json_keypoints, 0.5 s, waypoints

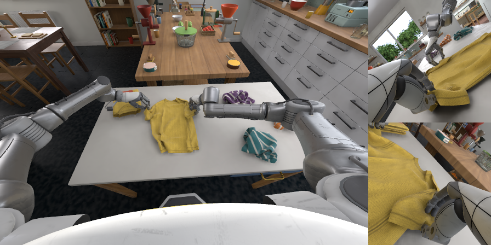R 667 -118 816, 1 0 -100, 93 37 0, 26, tips 16 31 132, 24 73 134, 6 75 134, -11 73 131. L 685 185 853, 7 -42 -91, -13 90 -42, 0, tips 18 -47 132, 25 -62 135, 6 -60 135, -11 -55 132. Base. Camera 130 -6 1414, 60 -5 -80, -9 -100 0
{"right": {"points": [666.6, -118.1, 936.4, 645.7, -126.9, 816.3, 688.7, -109.8, 816.5], "thumb": [15.5, 31.3, 132.5], "index": [24.4, 72.9, 134.2], "middle": [6.2, 74.8, 134.0], "ring": [-11.2, 73.5, 130.9]}, "left": {"points": [677.5, 235.7, 961.3, 684.1, 194.4, 848.3, 686.7, 176.5, 856.8], "thumb": [18.1, -47.0, 132.1], "index": [24.8, -62.0, 135.5], "middle": [5.8, -59.9, 134.7], "ring": [-11.4, -55.4, 131.7]}, "base": [0.0, 0.0, 0.000]}

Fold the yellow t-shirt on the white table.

{"right": {"points": [670.4, -116.6, 932.6, 660.4, -121.0, 812.6, 681.5, -112.6, 812.7], "thumb": [16.7, 47.0, 129.1], "index": [23.6, 61.9, 132.4], "middle": [6.2, 66.6, 133.5], "ring": [-11.1, 68.1, 130.9]}, "left": {"points": [677.6, 235.9, 961.4, 684.2, 194.6, 848.5, 686.8, 176.6, 857.0], "thumb": [19.0, -58.3, 127.2], "index": [23.6, -51.2, 131.2], "middle": [5.8, -56.4, 133.4]}, "base": [0.2, 0.0, 0.000]}
